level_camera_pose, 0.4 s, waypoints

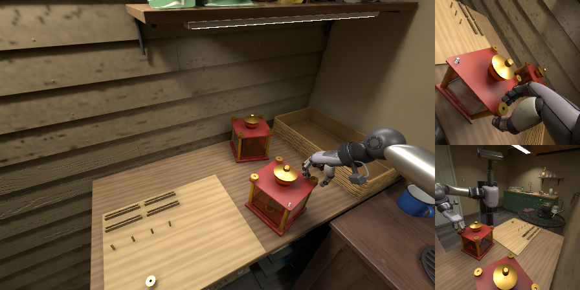R 288 435 397, 2 100 -2, -65 2 76, 32, tips 12 17 105, 20 61 105, 6 61 105, -8 34 55. Base. Camera 593, 0 61 79, 100 0 0
R572609349502600498435502576032t500500500i500500500m500500500r500500500 B500500500

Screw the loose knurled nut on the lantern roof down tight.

R572608350500600500401500485029t500502500i500499500m499498500
